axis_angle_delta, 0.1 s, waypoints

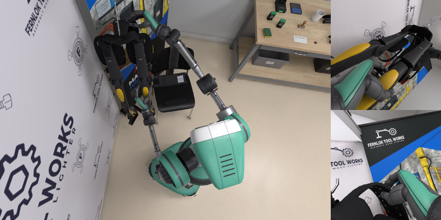R 703 30 1628, 49 83 -28, 79 -28 55, 7, tips 15 37 124, 20 59 124, 5 58 124, -12 54 120, -28 58 110. L 526 66 1257, 58 -74 33, -67 -67 -31, 47, tips 17 -17 124, 20 -80 125, 4 -77 126, -13 -72 121, -27 -74 109. Base. Camera 14 341 2409, 26 -25 -93, -54 -84 7

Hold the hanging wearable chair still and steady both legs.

right position: -0.1 -0.1 0.5; rotation: 0.60 -0.75 -0.29 0.5; gripper: 0.0; thumb: 0.6 3.7 -1.9; index: 0.0 -1.6 -0.7; middle: 0.0 -1.0 -0.5; ring: 0.1 -0.3 -0.2; little: 0.0 0.0 0.0
left position: -0.9 0.1 0.0; rotation: 0.53 -0.70 -0.48 1.3; gripper: 3.2; thumb: -0.5 -2.9 -0.7; index: 0.1 2.3 -0.5; middle: 0.1 1.6 -0.5; ring: 0.1 0.4 -0.1; little: 0.0 0.0 0.0
base: 0.0 0.0 0.0
